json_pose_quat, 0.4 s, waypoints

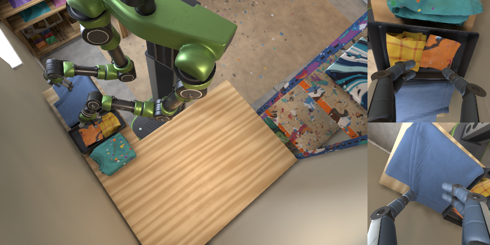R 300 -467 175, -1 5 -100, -30 95 6, 55, tips 0 -37 146, 12 35 147, -12 35 147. L 389 -211 136, 8 -3 -100, 93 -37 9, 54, tips 0 36 146, 12 -34 147, -12 -34 147. Base. Camera 484 355 1399, -29 -9 -95, -52 85 7
{"right": {"position": [0.300, -0.467, 0.175], "rotation": [0.003, 0.150, -0.988, -0.028], "gripper": 0.055, "thumb": [0.000, -0.037, 0.146], "index": [0.012, 0.035, 0.147], "middle": [-0.012, 0.035, 0.147]}, "left": {"position": [0.389, -0.211, 0.136], "rotation": [0.036, 0.826, 0.562, 0.025], "gripper": 0.054, "thumb": [0.000, 0.036, 0.146], "index": [0.012, -0.034, 0.147], "middle": [-0.012, -0.034, 0.147]}, "base": [0.000, 0.000, 0.000]}

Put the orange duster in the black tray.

{"right": {"position": [0.298, -0.466, 0.184], "gripper": 0.080, "thumb": [0.000, -0.049, 0.145], "index": [0.012, 0.048, 0.147], "middle": [-0.012, 0.048, 0.147]}, "left": {"position": [0.384, -0.197, 0.161], "rotation": [0.027, 0.826, 0.562, 0.021], "gripper": 0.080, "thumb": [0.000, 0.050, 0.146], "index": [0.012, -0.048, 0.147], "middle": [-0.012, -0.048, 0.147]}, "base": [0.000, 0.000, -0.001]}
